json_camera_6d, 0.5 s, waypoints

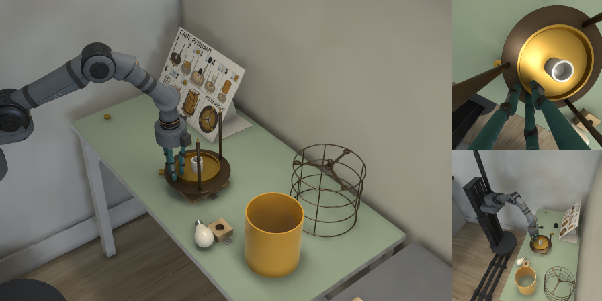R -167 72 1913, 3 78 63, 92 -27 29, 26. Base. Camera 1333, -1 -78 -63
{"arm": {"position": [-0.167, 0.072, 1.913], "rotation": [-0.390, -0.572, 0.722, 0.920, -0.268, 0.285], "gripper": 0.026}, "base": [0.000, 0.000, 0.000]}

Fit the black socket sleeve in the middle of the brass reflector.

{"arm": {"position": [-0.167, 0.037, 1.886], "rotation": [-0.390, -0.572, 0.722, 0.920, -0.268, 0.285], "gripper": 0.064}, "base": [0.000, 0.000, 0.000]}
